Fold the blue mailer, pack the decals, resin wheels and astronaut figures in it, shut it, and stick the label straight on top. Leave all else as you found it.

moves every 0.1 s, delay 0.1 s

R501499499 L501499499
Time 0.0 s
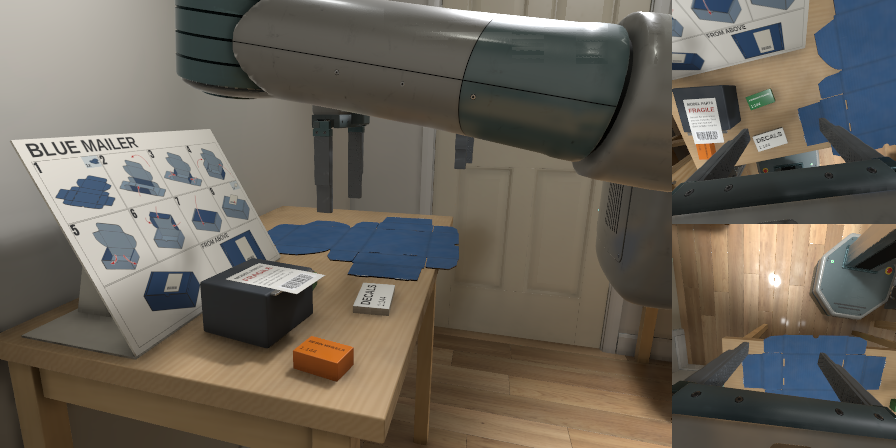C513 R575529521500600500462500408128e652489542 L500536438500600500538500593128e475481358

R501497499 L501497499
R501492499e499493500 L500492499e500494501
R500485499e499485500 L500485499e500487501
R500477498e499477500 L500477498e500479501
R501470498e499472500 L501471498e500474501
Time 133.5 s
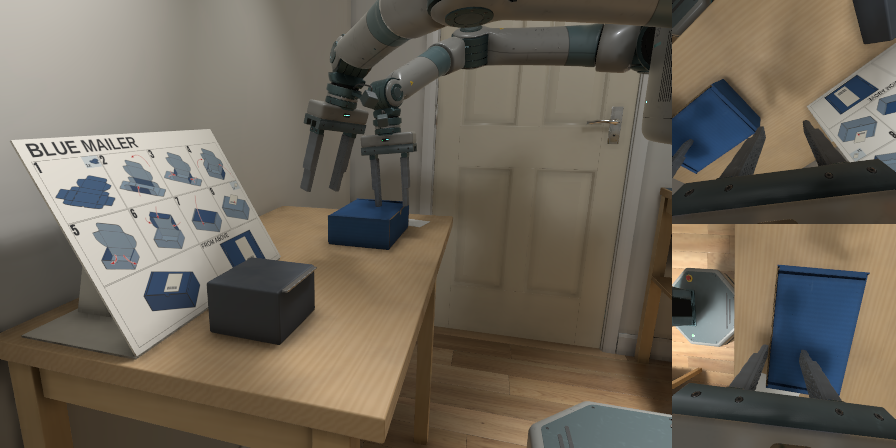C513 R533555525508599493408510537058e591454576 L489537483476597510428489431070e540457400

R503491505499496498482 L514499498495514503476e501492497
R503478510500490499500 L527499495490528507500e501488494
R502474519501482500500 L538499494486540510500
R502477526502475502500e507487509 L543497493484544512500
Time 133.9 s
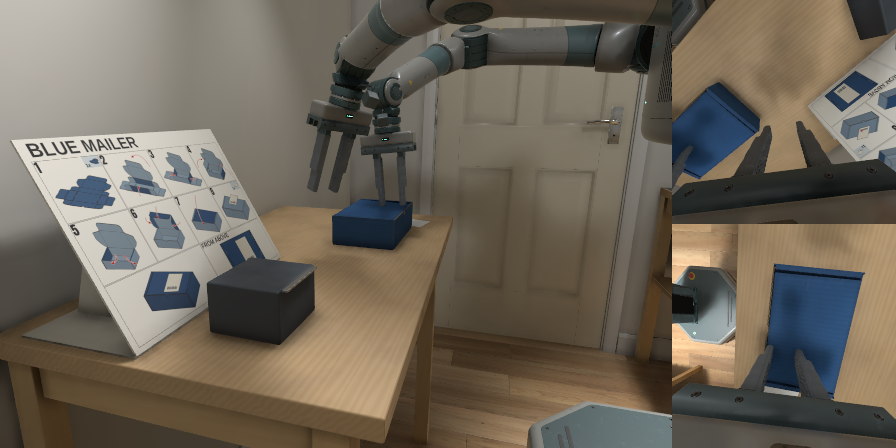C513 R533553526509599493406511533040e592453577 L492538483474596509421484441046e540455399

R503487531502470502500 L544498493484546512500
R502493533502468502500 L543499494484546512500
R501496534502468503500 L542500495484545511500
R500496534502468503500 L542499496484545511500
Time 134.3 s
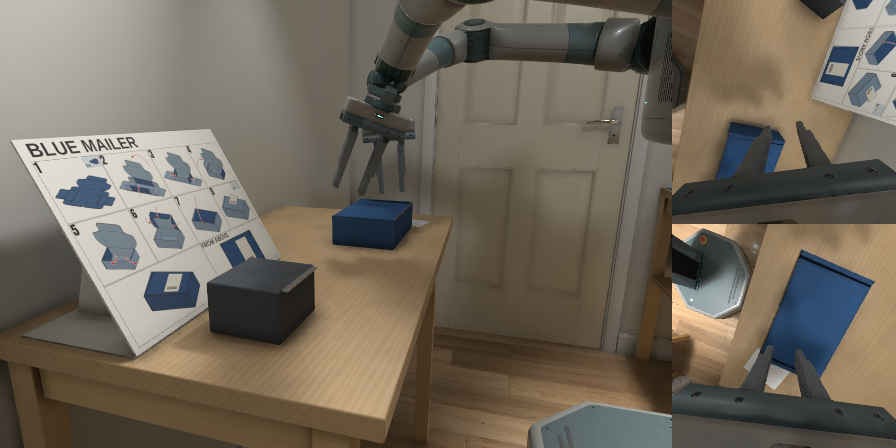C513 R534547535508600498400508504040e595449581 L505537481465593507407465490046e541450395

R501495534502468503500 L542499496484545511500e502486498
R501495533503468503500 L541500499483545511500e502483505
R501495533503468503500 L538501505482544512500
R501496533503468503500 L535503512481543512500
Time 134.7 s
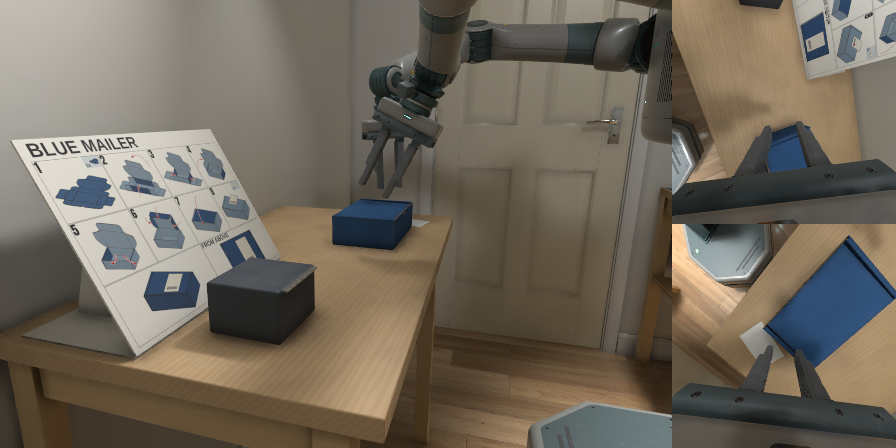C513 R533546546505600502405505469040e599449587 L518537480457590511421456542046e542446393

R500495533502467503500 L531504520479542513500
R500496533502468503500 L528505526478541513500
R499502533502468503500e513503516 L527506530477541514500e501486557
R499511532502470503500 L526506532477541514500e504485560
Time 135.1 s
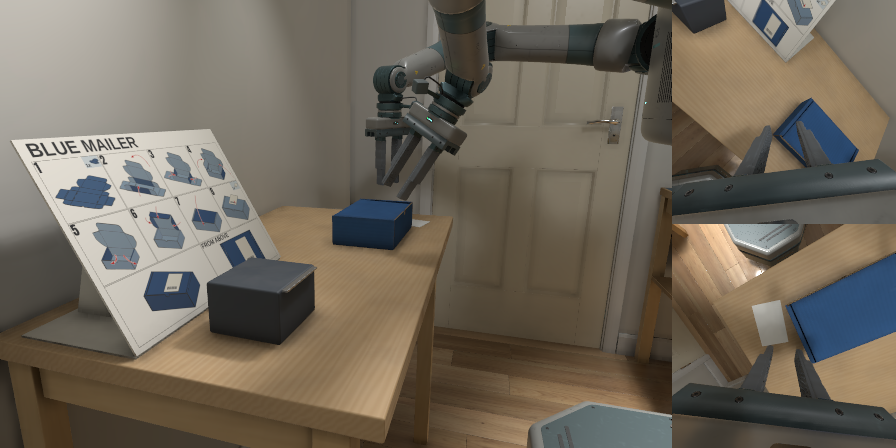C513 R533545557500600505423503437040e604449593 L529539485450585514458462582046e542441404

R498529525502478502500 L526506532477541515500e507485562
R497543517501487501500 L524506531479539514500e509487557
R498538508 L517504522485528510500
R499523503501498501500
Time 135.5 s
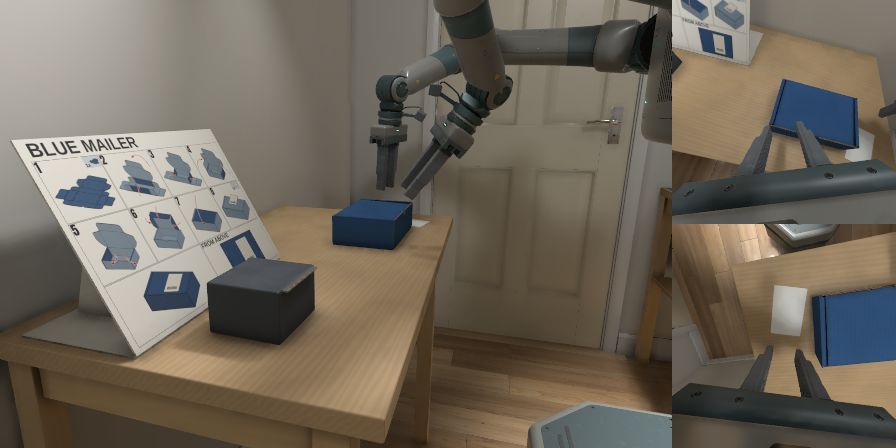C513 R533552566496600506443503418040e607453596 L537541495443580517505483598046e544436423

L504500503497506502500
hold
hold
R500498499500500500500
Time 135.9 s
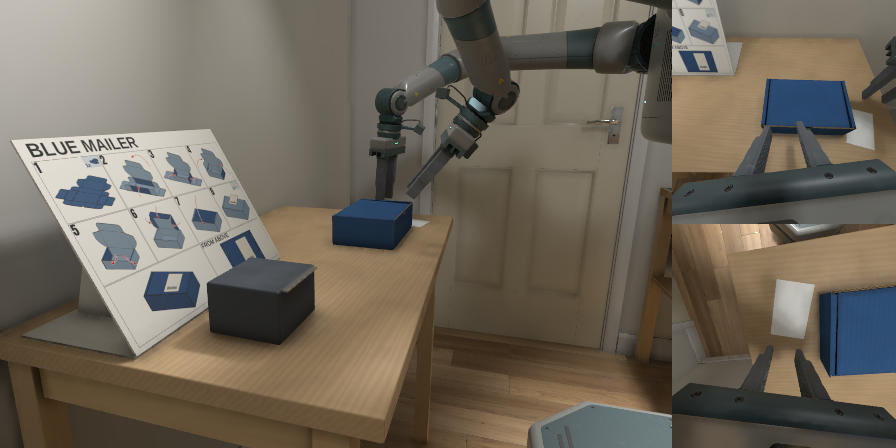C513 R532558567495600507444503417040e606456596 L539541498442579519520491598046e545435429

R500499500
hold
R501499499
hold
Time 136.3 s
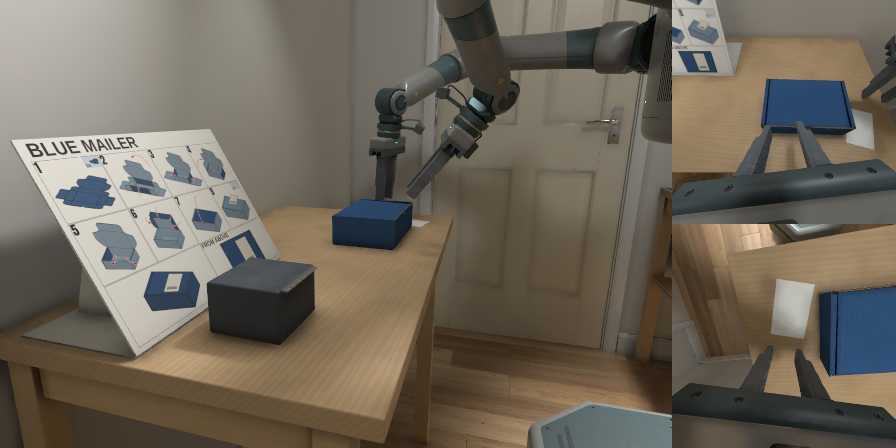C513 R532558567495600507444503417040e606456596 L539541499442579519520490598046e545435429

hold
R501498499 L502499498
hold
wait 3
R501512500 L508501510493513505500
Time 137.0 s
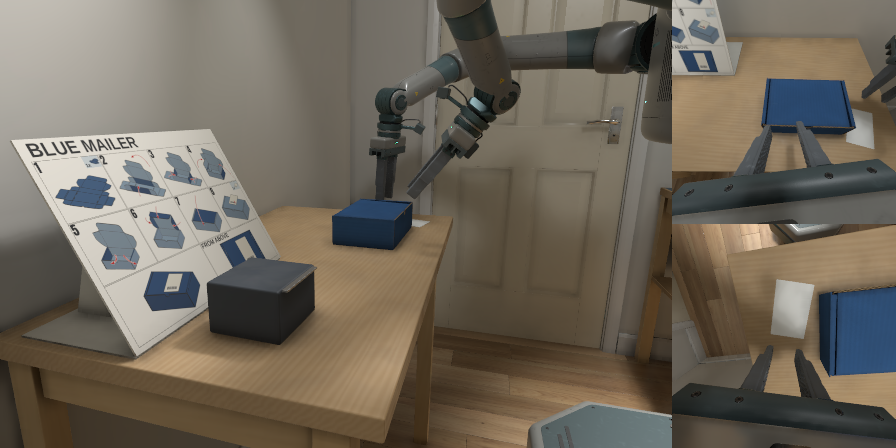C513 R532558567495600507444503417040e606456596 L540541498442579519520490598046e545435429

R501525501 L516504520486526509500e507501530
R502534502500501500500 L525507529479536514500e510505544
R502533502 L530509532477539516500
R502526500 L535512530475539517500
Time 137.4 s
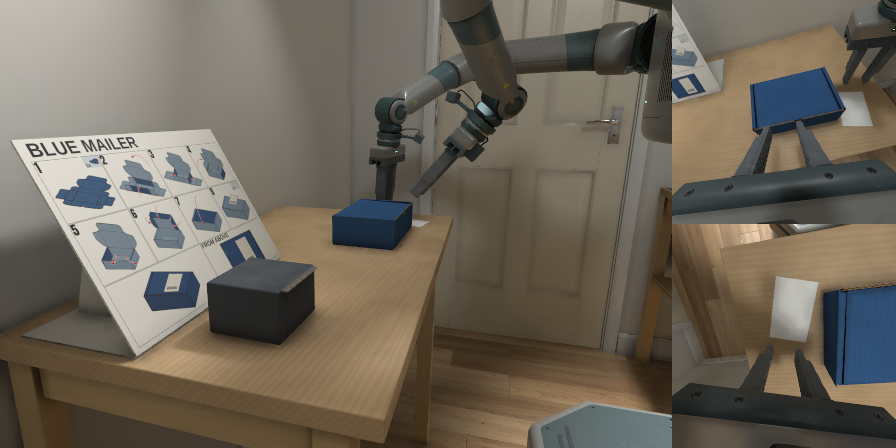C513 R532566567495600507444503417040e605460595 L544543504440576524545508589046e547435436

R502519499 L536513527476536517500e520512557
R502511500 L528510518483526513500e513515538
L516506510e505514518
Le501507505
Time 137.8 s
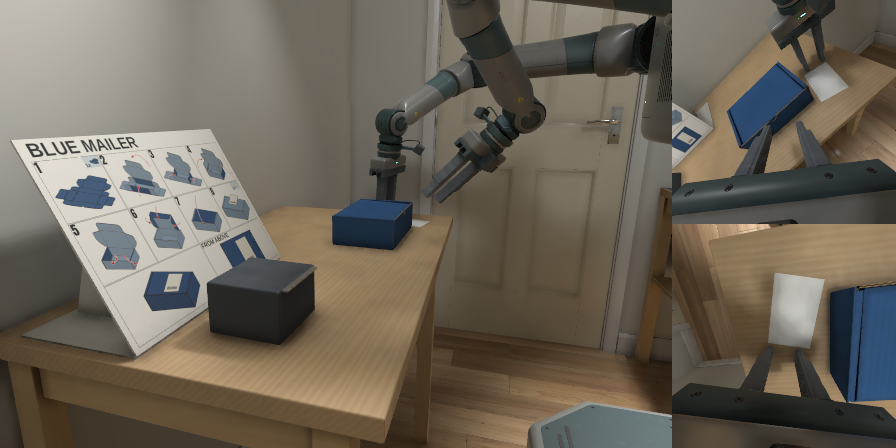C513 R533572567495600507443503418040e605465595 L555547513437572529570537562046e553437454

hold
L500500499500500500500
hold
R501500499501500500460 L507502503496505503500e499510503
R501498499 L517507509490514508500e500526510
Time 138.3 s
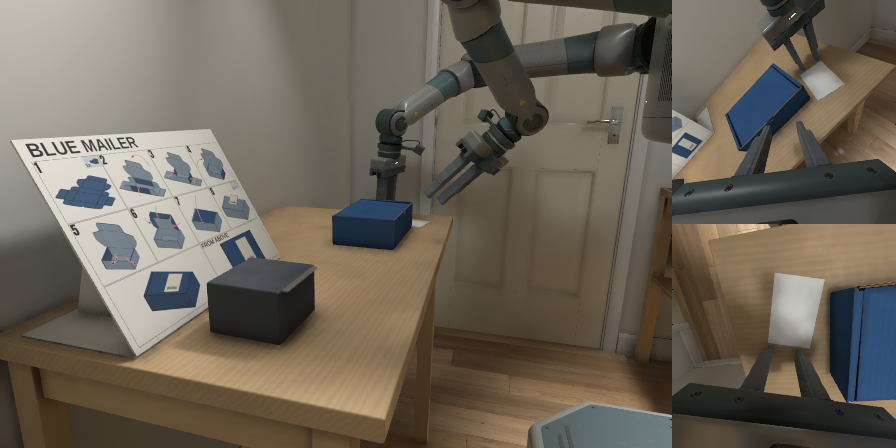C513 R533572567495600507443503418040e605465595 L555547513436571529571538559046e553439456

R501496499 L528512515484522512500e502539518
L534515519481527515500e504548521
R501496499500500500500 L537515520480528517500e509544527
L538516520480529517500e513546527
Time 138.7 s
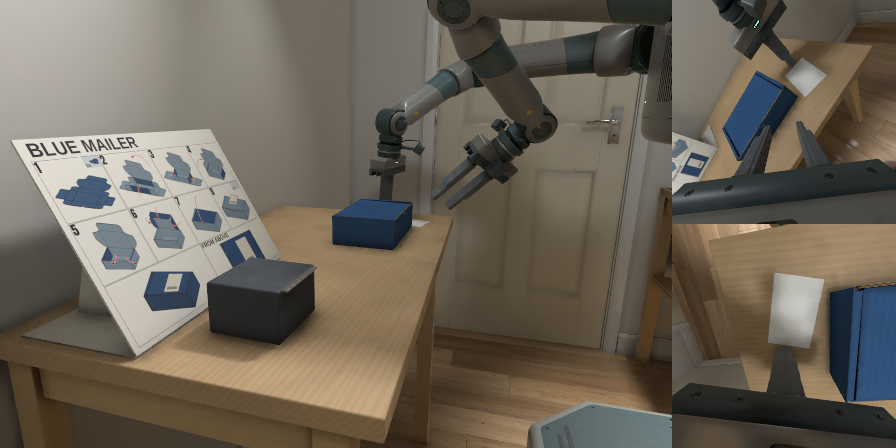C513 R533571567495600507443503418000e605464595 L562551517435569532575553539046e554448460

R500499498e499504498 L538516520479529517500e513544525
R501501498e498503498 L539517520479529517500e514544522
L539516520479529517500e516540522
R501502499 L540517520480529517500e517541520
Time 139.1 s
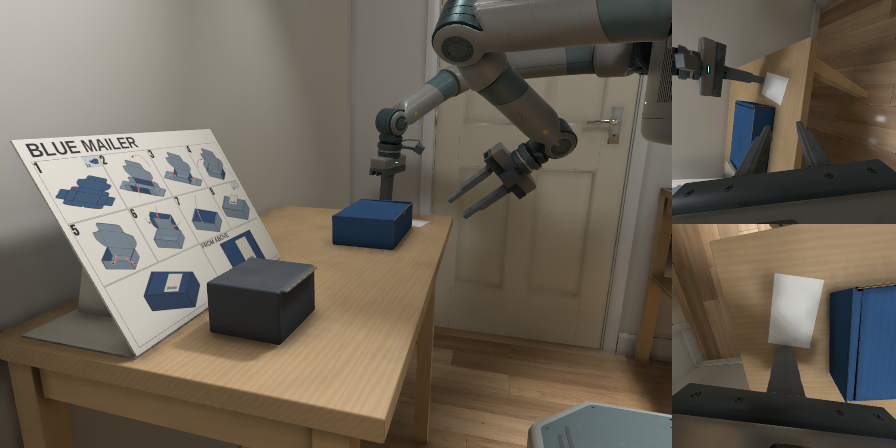C513 R533571567495600507443503418000e605465595 L574556524434565538570572499046e558463469

R501501499 L534514516483524514500e514533515
L522508510489516509500e508522507
L510503504e504509503
L503500500e499501499
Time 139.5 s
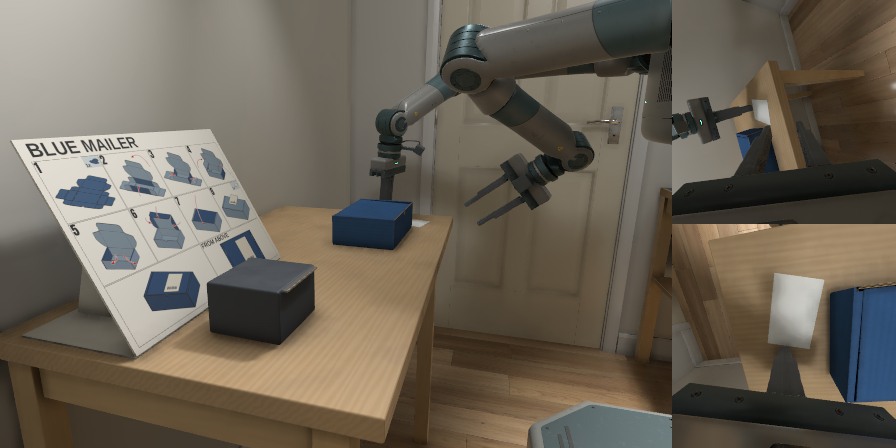C513 R533572567495600507443503418000e604465594 L585561530435562544552579467046e564474475

hold
hold
R499499496498499501500
R497499494497499501500
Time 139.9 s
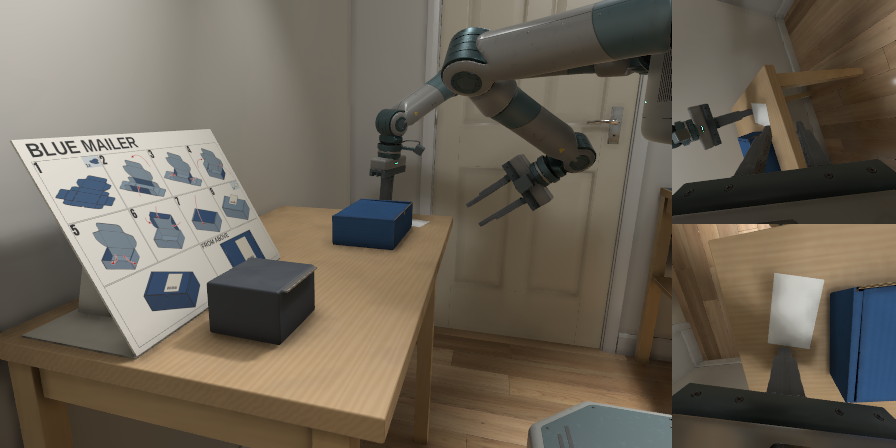C513 R533572567495600507443503418000e604465594 L586561530435562544550579465046e564474475

R497499494497499501500
hold
R500500497
R501502498
hold
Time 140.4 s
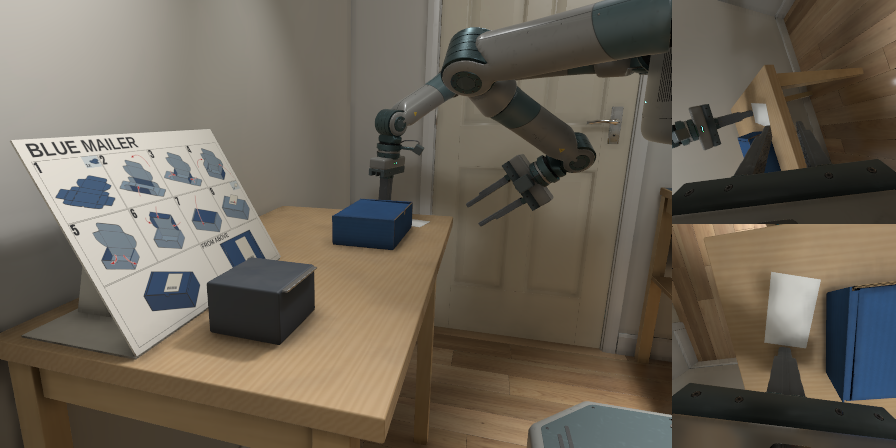C513 R532572566494600504444500417000e605465595 L586561530435562544551579465046e564474475

hold
R505502496
R509502494
R513502491
R517502488
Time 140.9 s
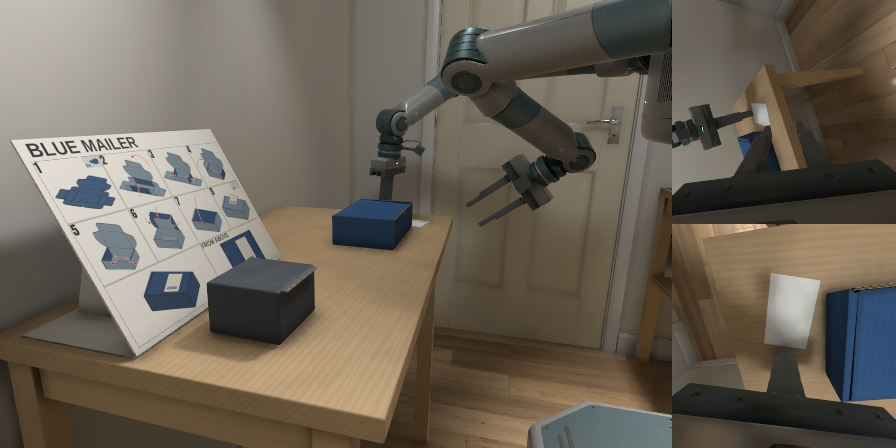C513 R532572566493600504444500417000e605465595 L586562530435562544551579465046e564474475

R520502487
R518502488
R514502492
hold
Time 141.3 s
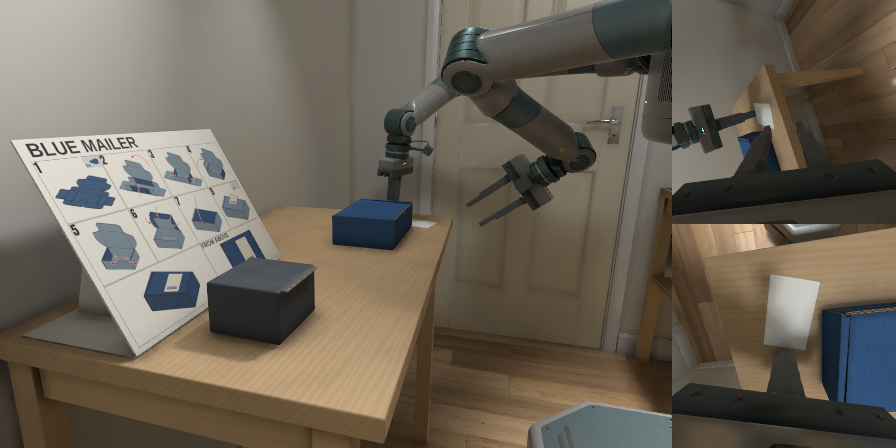C513 R537572562493600504444500417000e607464597 L586561530435562544551579465046e564474475

hold
hold
R503502498
hold
R506502496
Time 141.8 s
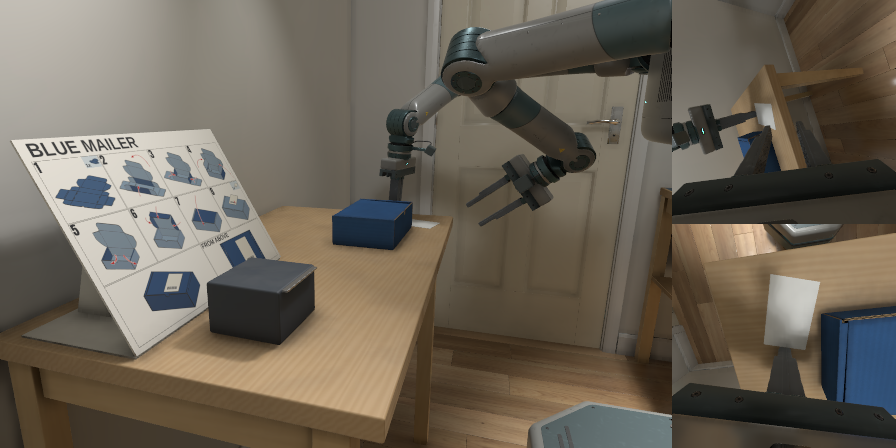C513 R538572561493600504444500417000e607464597 L586561530435562544551579465046e564474475

R511502493
R515502490
R518502488
R519502487
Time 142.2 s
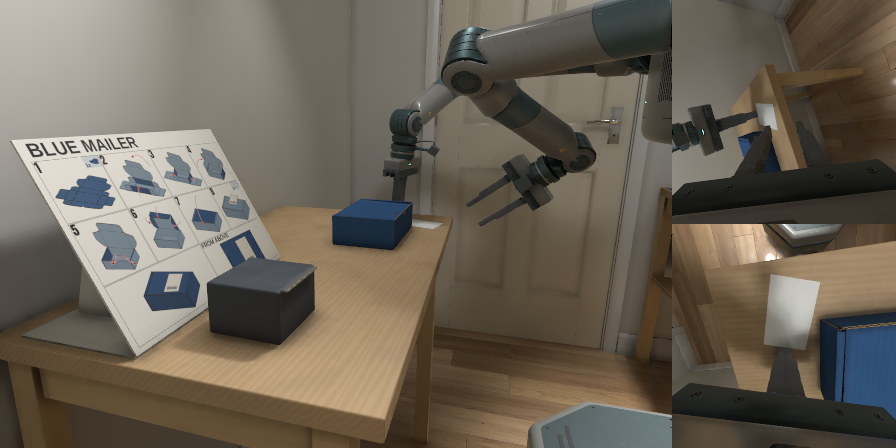C513 R541572560494600504444500417000e608464598 L586561530435562544551579465046e564474475

R521502486499499499500
R520502487
R521502486
R521502486e502499502
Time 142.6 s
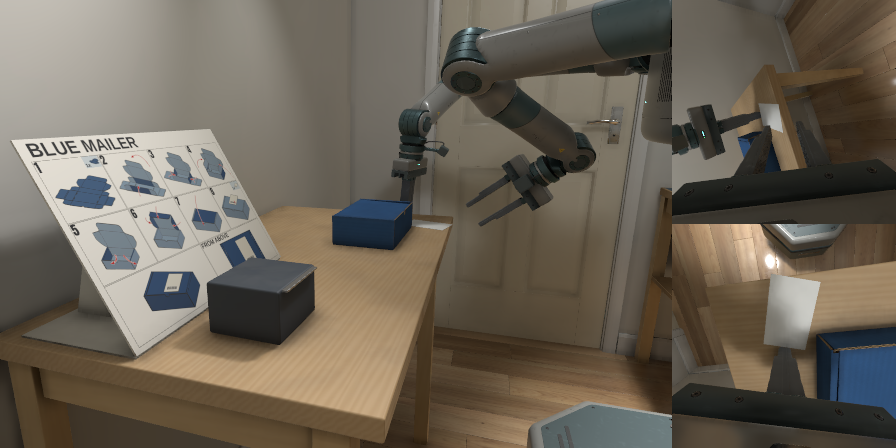C513 R546572556493600504445500417000e609463599 L586561530435562544551579465046e564474475

R520502487e501499501
R520502487e499498500
R519502488
R517502489
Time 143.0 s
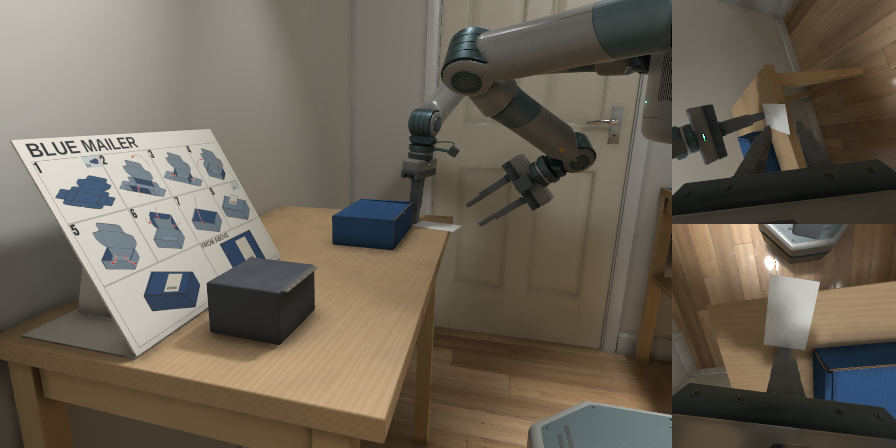C513 R552572552493600504445499417000e610462600 L586561530435562544551579465046e564474475

R512502492
hold
hold
hold
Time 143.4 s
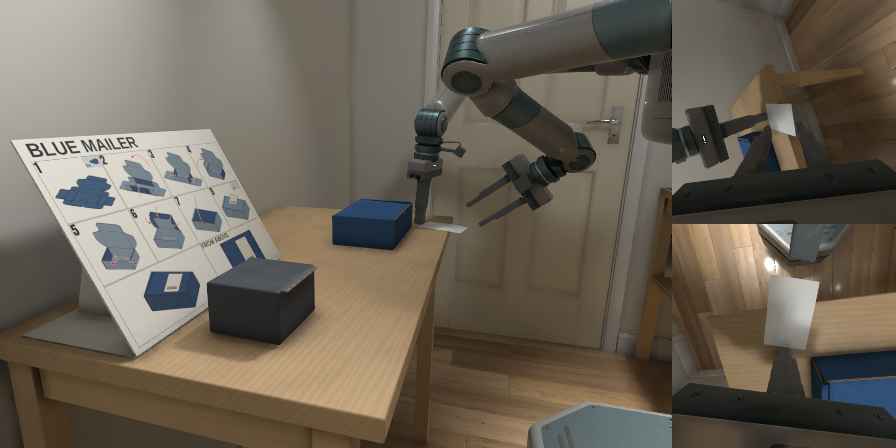C513 R555572550493600504445499417000e610461600 L586561530435562544551579465046e564474475

L493506502501499500500
L486513505
L481518508501499499500
L481517508e493515486
L483516508e492523482
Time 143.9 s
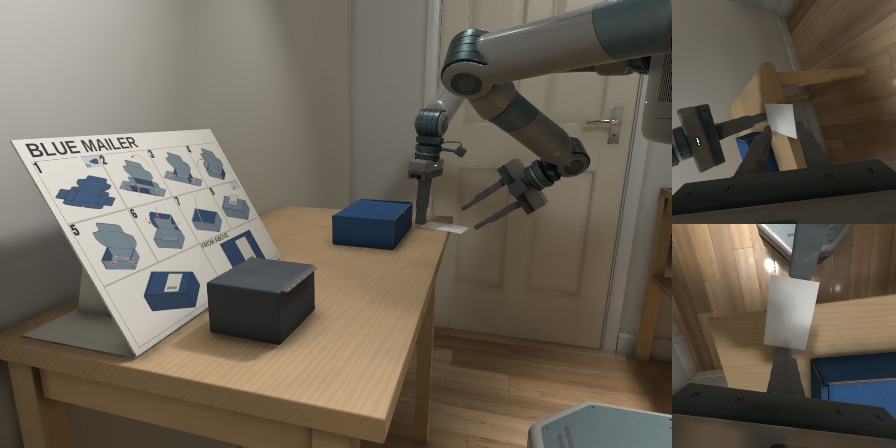C513 R556572550494600503445500417000e610461600 L583565532434561544551579466046e563476474

L486514508e492521483
L490509505
hold
hold
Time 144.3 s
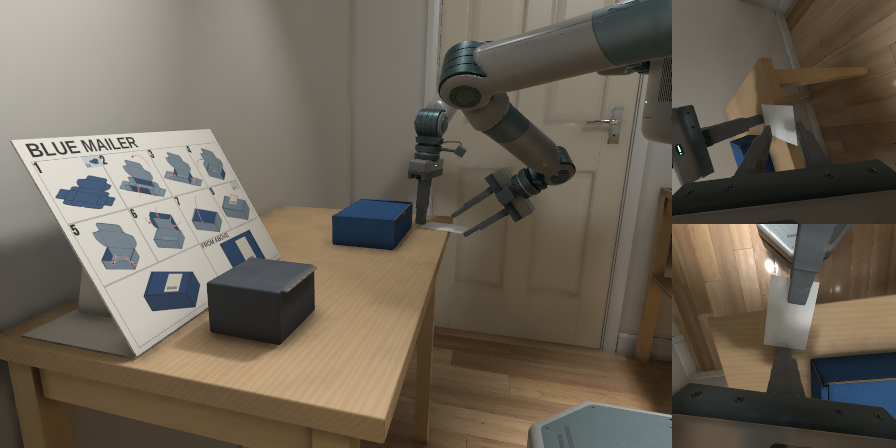C513 R556572550494600503445500417000e610461600 L578570535435562544552579466046e561481469

hold
L500498499500500500460
L500496499500500500460
L500494500500499500469
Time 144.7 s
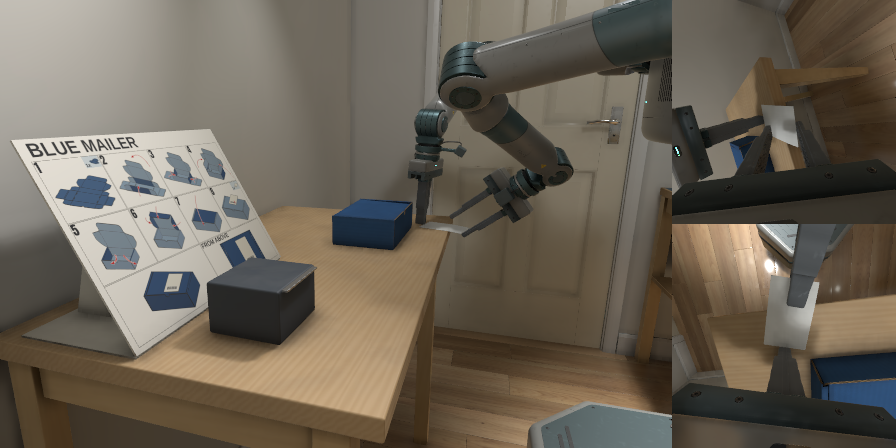C513 R556572550494600503445500417000e610461600 L577570535435562544552579466031e561482469

L501494499
L501495499
hold
hold
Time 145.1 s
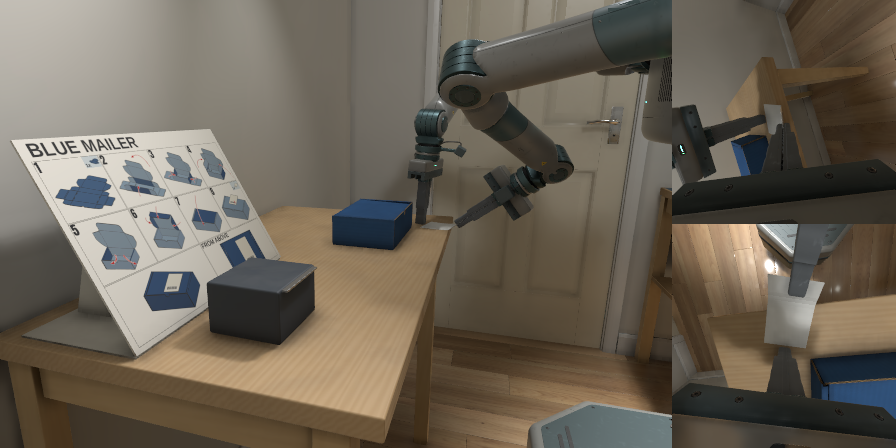C513 R556572550494600503445500417000e610461600 L577568535435562543552578466000e560481469

hold
hold
hold
R494490506501500500540 L500487499
R487478512 L500473498
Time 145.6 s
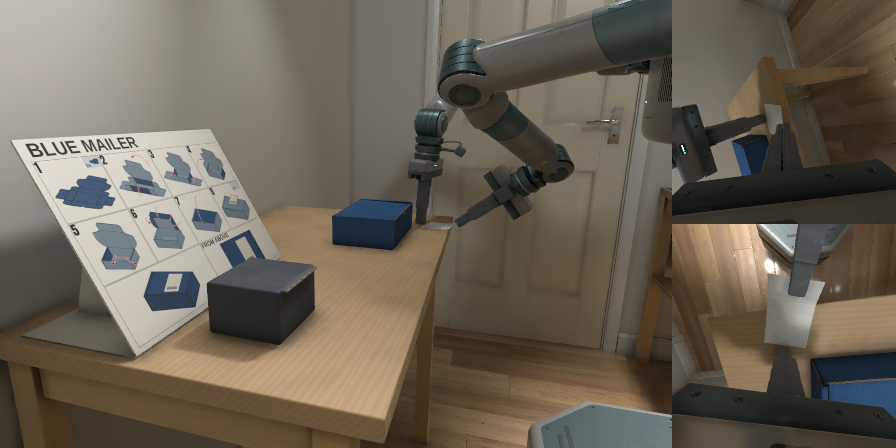C513 R556572550494600503445500417000e610461600 L577568535435562543552578466000e560480469

R481466517499503500500 L501456496e492471495
R481461517497507500500 L502445493501500500500
R484464515495513499500 L500437492505496498500
R486469513494517498500 L497434492510491494500
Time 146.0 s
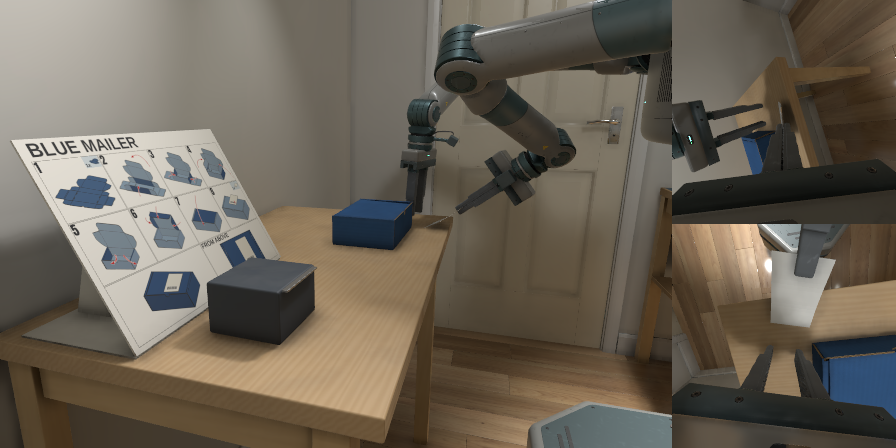C513 R551564555495600503443499418040e612457602 L577557534435562544552578466000e558473468

R487474510493520497500 L491442493517482489500
R488476510492521497500 L485452494524475484500e484483474
R489477509492522498500e504499504 L482461495528470481500e487481477
R490477509492522498500e506497505 L480466495531468480500e489476479
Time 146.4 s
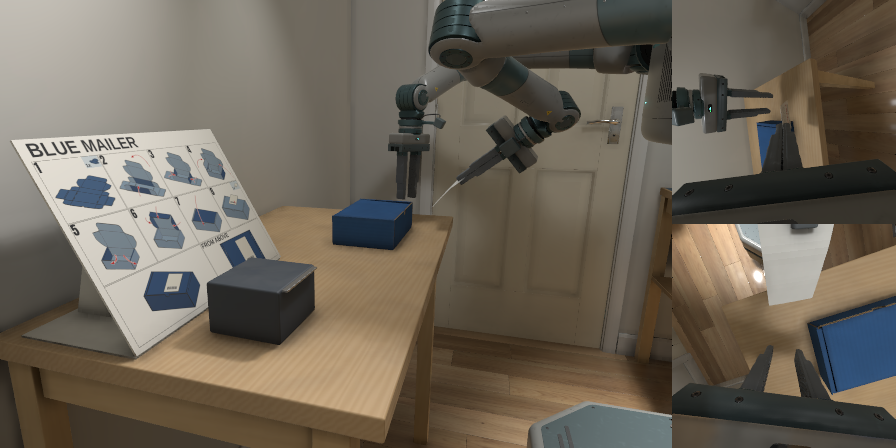C513 R546555559497600496427495432040e614454604 L575538532435562543564576487000e554463462

R490477508492522498500e505496504 L480470496531468480500e490484478
R490477508492521497500 L478474495531468480500e489489475
R489478508492522497500 L476479495531467481500e489497476
R489478508492522497500 L474482494531467481500e489508474
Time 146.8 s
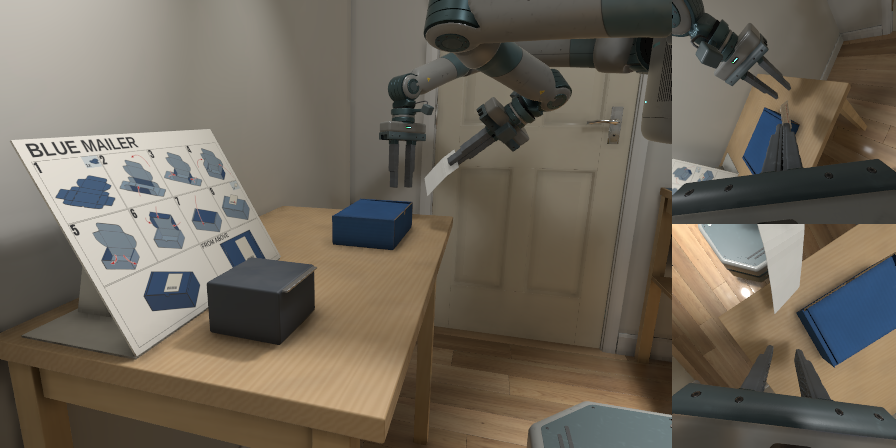C513 R543548562498599487413492452040e617453606 L568528531434563541575555536000e550457455

R489477509492522498500 L473484494531467481500e489510473
R489477509492521498500 L473487494531467481500e490510474
R489477509492521498500 L472489494531466482500
R489477507492521497500 L471491494531466482500
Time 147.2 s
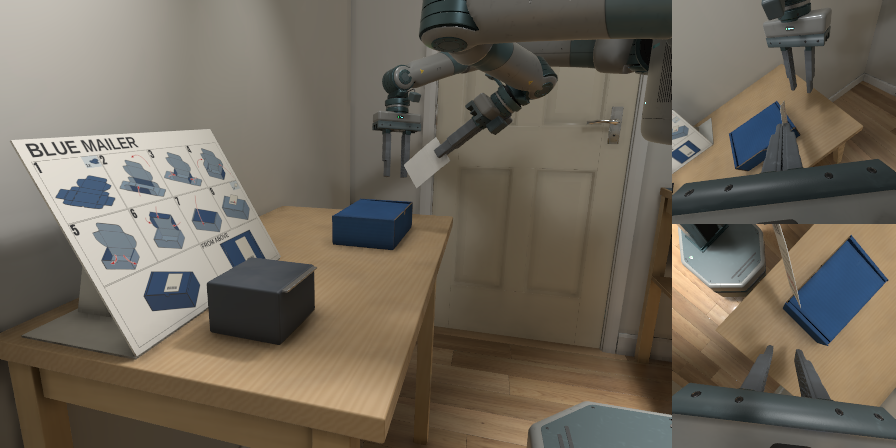C513 R539541565497598479403492476040e619452607 L560523530433564538562520576000e547459447

R491483500492520497500 L470494494531466483500e492517476
R492489490493518498500 L468496493531466483500e494518477
R494493482494516498500 L468497493531466484500e495522478
R495495479494516498500 L469498493531466484500e495521478
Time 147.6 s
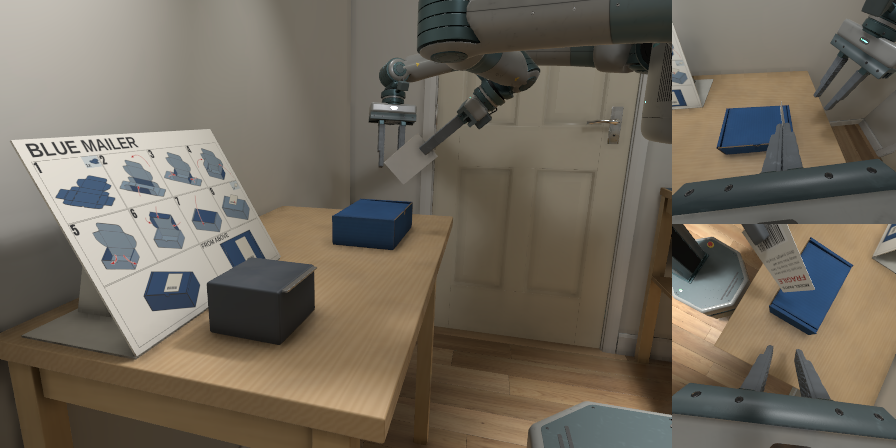C513 R536535566494595471400494499040e620451608 L550521528433566534529481594000e544464439

R496495478494516498500 L468499493531465484500e496519480
R495495478494516498500 L467499494532465485500e498520483
R494496476494515499500 L466502494531465485500
R493497473494515499500 L466503493531465486500e500525485
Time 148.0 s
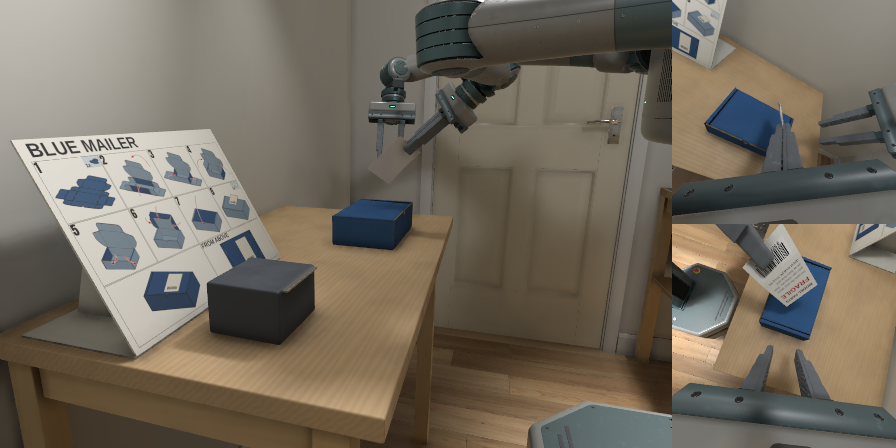C513 R534534560491594466402496517040e620451607 L539521527432567530486448584000e543471433

R492499469495513499500 L465504492531464486500e500521486
R491501467496510499500 L466506493530465486500e501521488
R490503466 L472515494526470488500
R490504468 L479524495520478491500
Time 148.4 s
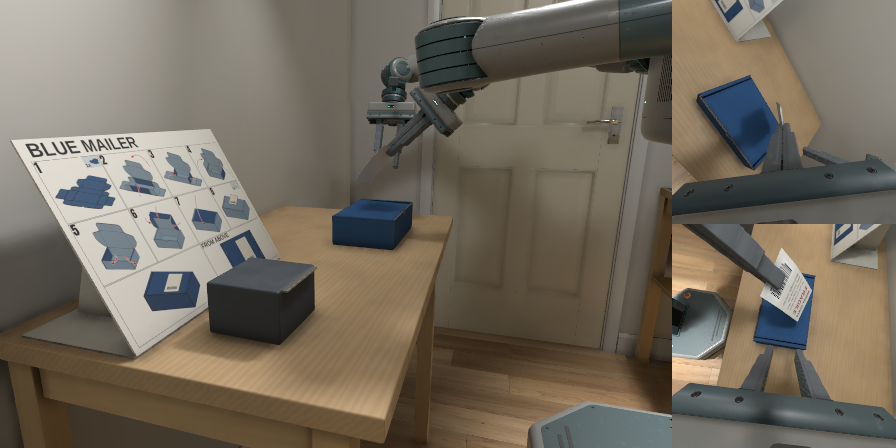C513 R531534551486592462405499532040e618450606 L528522525432569527448430549000e543478428

R493503477500501500500 L487522496512486495500
hold
hold
hold
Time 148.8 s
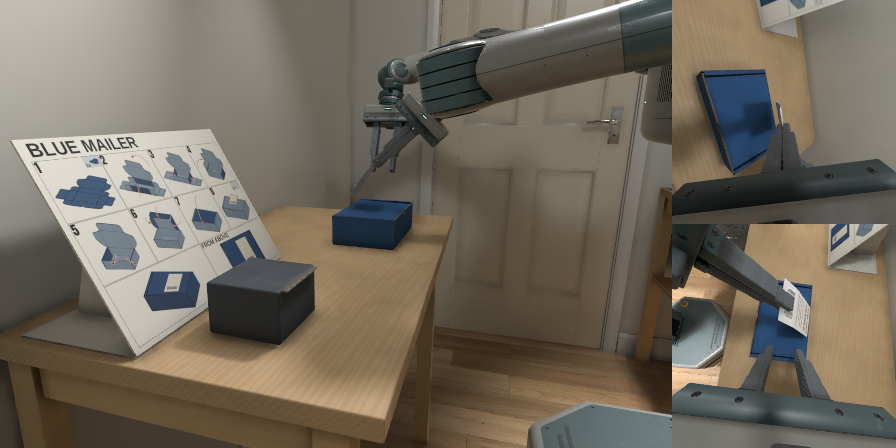C513 R528535543486591462406500535040e613451602 L522529524433570525434429524000e544486426

hold
hold
hold
hold
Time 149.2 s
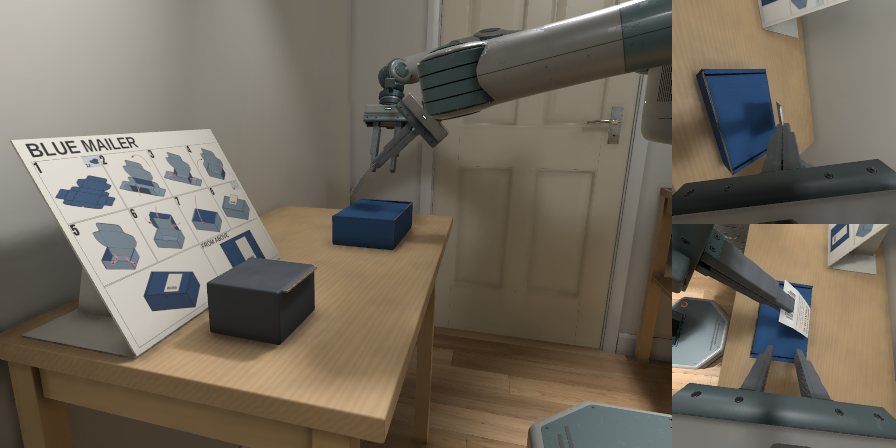C513 R528535543486591462406500535040e613451602 L522529524433570525434428523000e544486426

R500499499
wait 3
R501499499500500500487 L505508503
L509517506500499501500e503504511
L511523505e502499512
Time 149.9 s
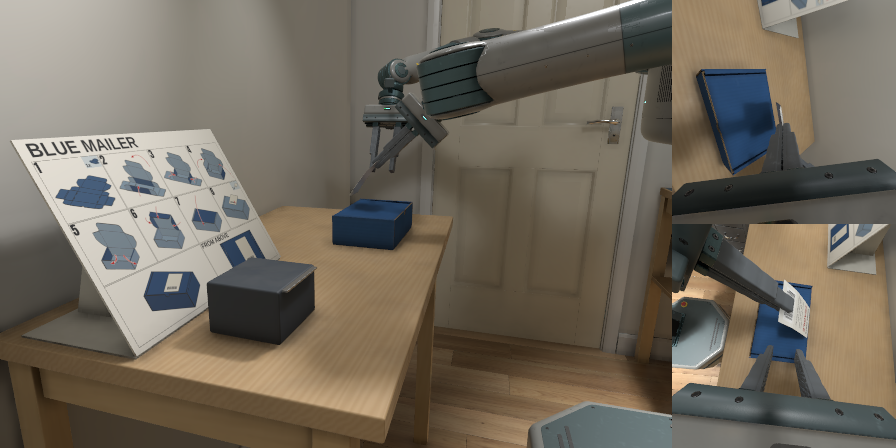C513 R528535543486591462406500535040e613451602 L522529524433570525434428524000e544487426

L510521501e501498508
L510518497
L512516495
L513516495
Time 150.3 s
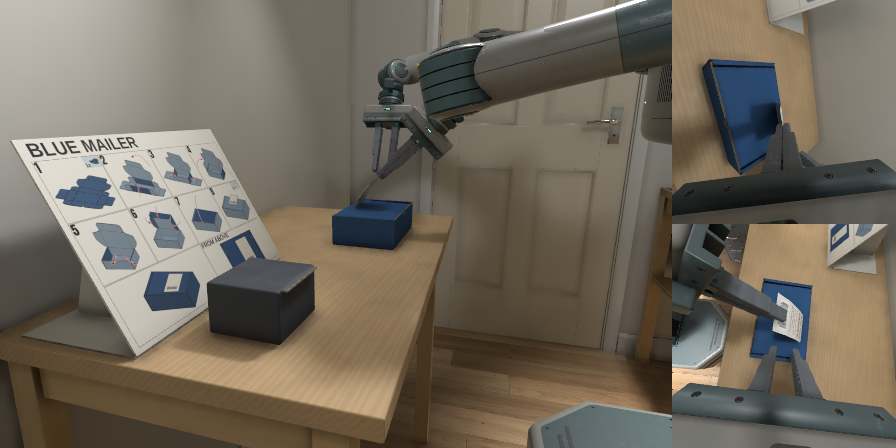C513 R528535543486591462406500535027e613451602 L525536525432569524435428523000e544487429

R498500495499500500500 L513516495
R488507477496500503500 L512517496
R477516456492499505500 L510517496
R471526445491499506500e473532475 L508519496
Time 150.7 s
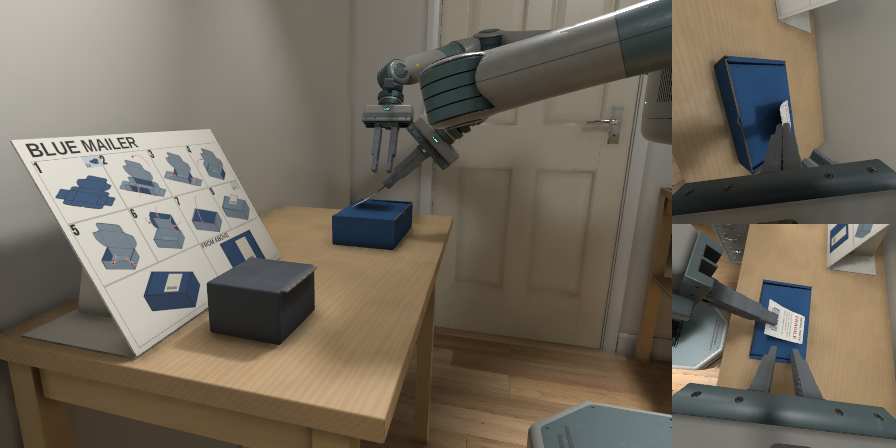C513 R527536541485591461406500535027e612452601 L529542524432569524435428523000e545491429

R472533448491499506500e474536474 L506520496e502504502
R481536464 L505519497e500497504
R491537481496500503500 L504517498e500496504
R498532493 L504513499
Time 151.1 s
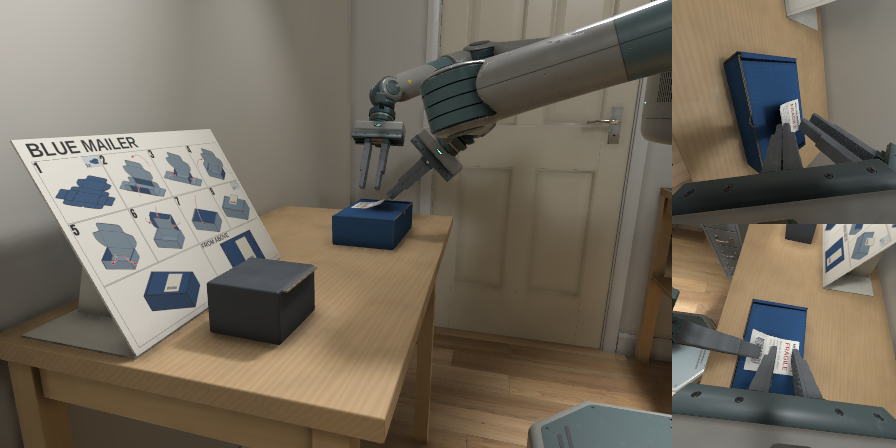C513 R518545525481586452406498533027e604462594 L531549523432569524435428523000e546493429

R501525498
R501514499
hold
hold
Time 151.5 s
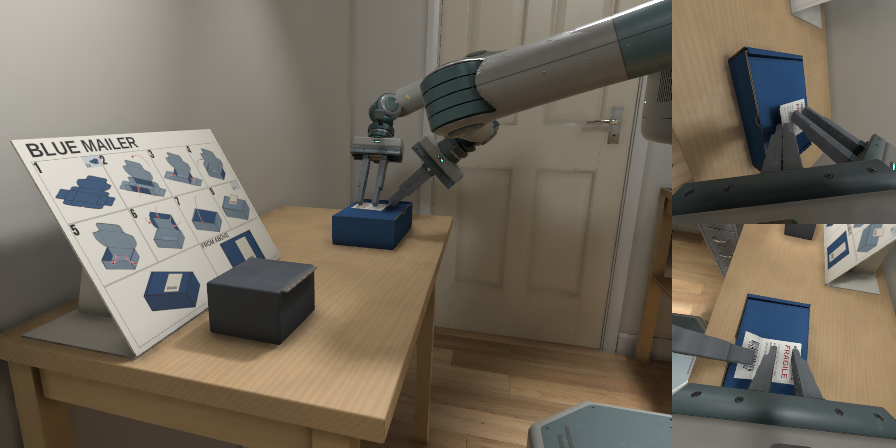C513 R517553524479584450406497534027e603468593 L532552523432569524435428523000e546492429

hold
L500497499500500499514
L500493499
L506485496
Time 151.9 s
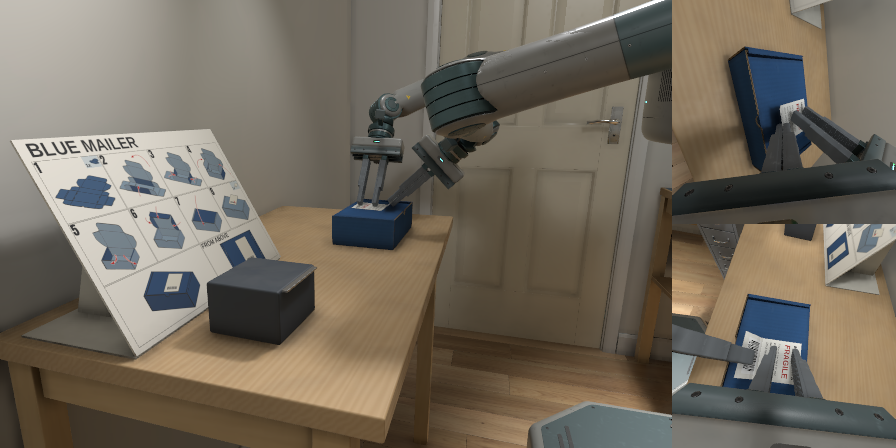C513 R517553524479584450406497534027e603468593 L532552523432569524435428523005e546493429

R501505499 L515476491e495479502
R502498499 L516467479e490466492
R504491498 L511462467e488462480
R514489494 L507459457
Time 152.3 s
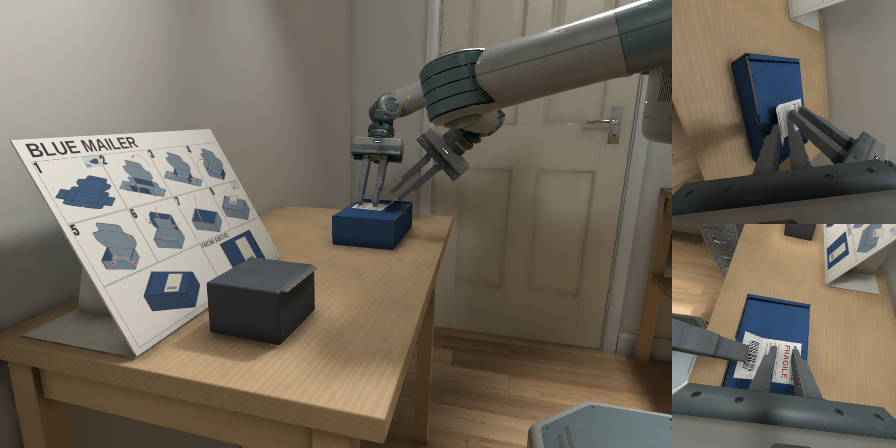C513 R517553524479584450406497534027e603468593 L535546521432569524435428523014e545487429

R524489490 L506459455
R529497489 L505469467
R527504491 L503482481
R518511494
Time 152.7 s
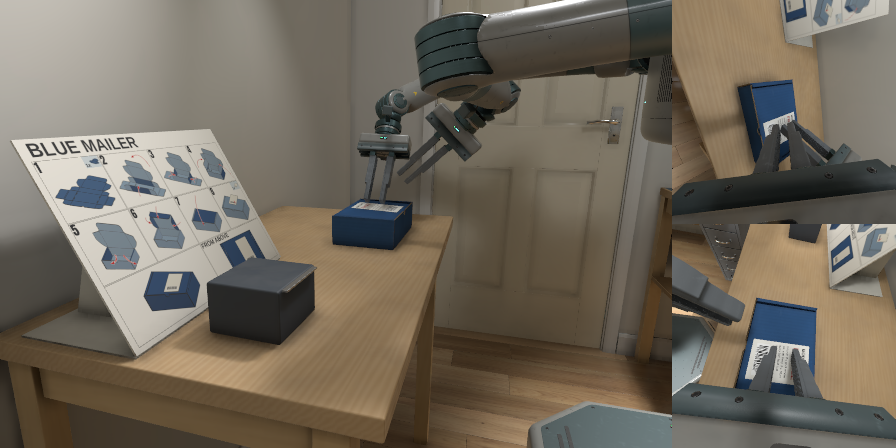C513 R522551522479585451406497534027e606464596 L537534508432569524435428523014e541477419

R510514497
R503511498
hold
hold
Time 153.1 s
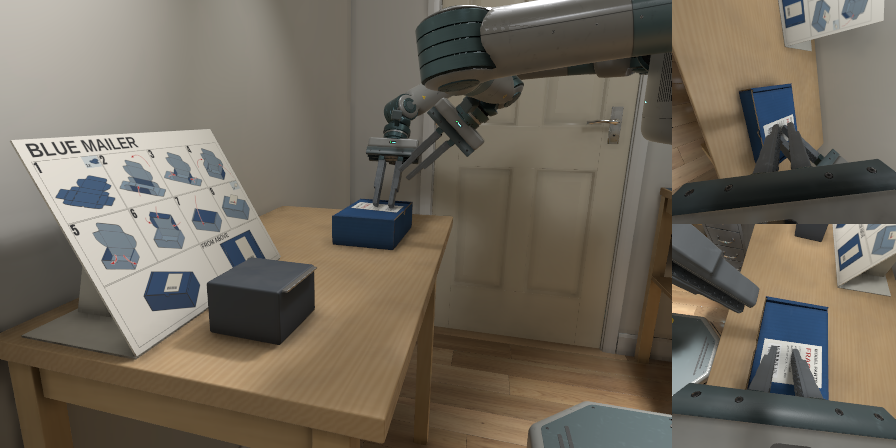C513 R527554520479584451406496534027e607465597 L537532507432570524434428523014e541476417

hold
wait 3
L499499500
hold
hold
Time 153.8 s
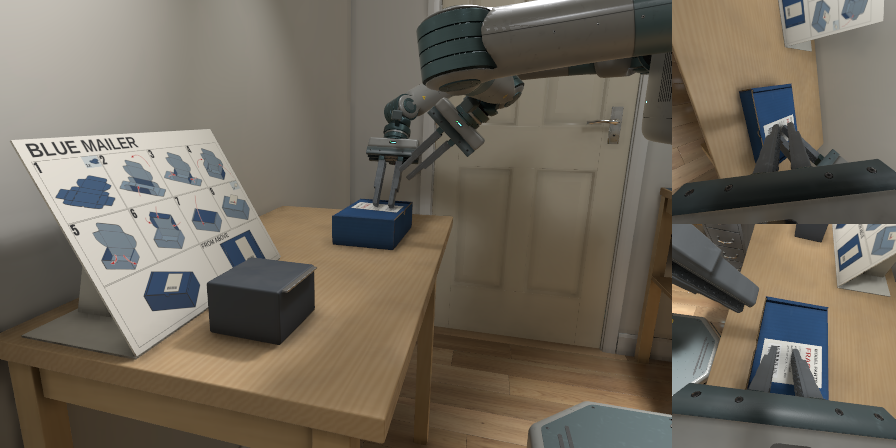C513 R527554520479584450406496534027e607466597 L537532507432570524434428523014e541476417

hold
hold
R503487507501500499540 L500500499500500500540
R504469516502500498540 L500500499500500500540
